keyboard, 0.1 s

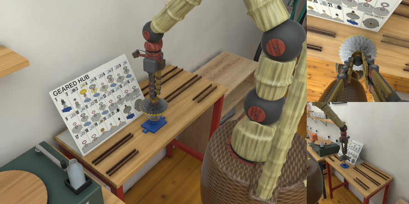R -3 730 1041, 0 100 0, 41 0 91, 21. Base. Camera 919, 0 60 80, 100 1 0

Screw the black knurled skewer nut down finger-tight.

> z11
